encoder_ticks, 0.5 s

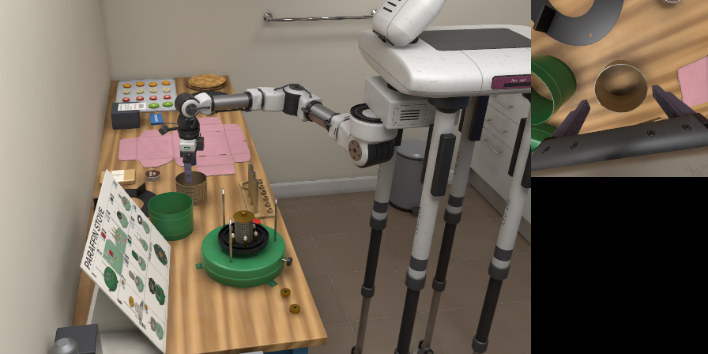R joints 72 93 -86 88 -87 94 -153, 739 -262 888, 0 0 -100, -18 -98 0, 110. Torso joints 581. Base. Camera 802 1393 1768, -16 -86 -48, -98 18 1
2866,3105,1073,3053,1057,3121,307,110,581,0,0,2048

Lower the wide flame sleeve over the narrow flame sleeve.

2865,3091,1056,3047,1040,3107,300,110,581,0,0,2048
